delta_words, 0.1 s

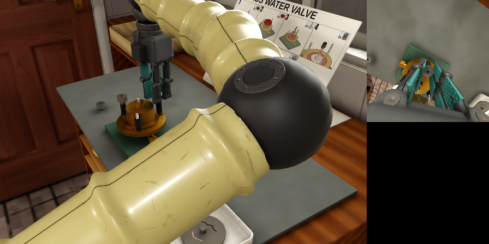R -81 403 779, 0 100 1, 66 0 -76, 20. Camera 1405, -2 53 85, 100 5 0

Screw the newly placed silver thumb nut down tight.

R right 0 cw 26 close 9
